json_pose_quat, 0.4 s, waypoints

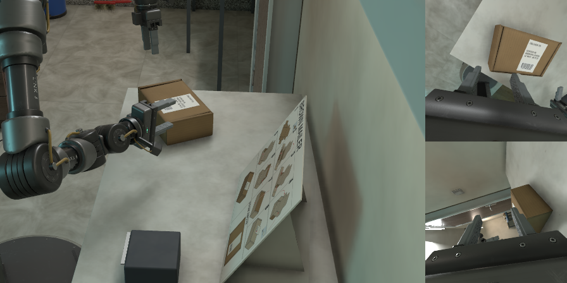R 414 -240 156, 89 44 -10, -11 0 -99, 60. L 484 91 193, 1 -21 -98, 2 -98 21, 60. Base. Camera -102 -1604 1010, 36 76 -54, 91 -41 3
{"right": {"position": [0.414, -0.240, 0.156], "rotation": [0.580, -0.620, 0.405, -0.339], "gripper": 0.060}, "left": {"position": [0.484, 0.091, 0.193], "rotation": [0.107, 0.994, 0.011, 0.002], "gripper": 0.060}, "base": [0.000, 0.000, 0.000]}

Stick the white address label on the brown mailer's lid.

{"right": {"position": [0.414, -0.240, 0.155], "rotation": [0.581, -0.619, 0.406, -0.339]}, "left": {"position": [0.484, 0.089, 0.192], "rotation": [0.106, 0.994, 0.011, 0.001]}}
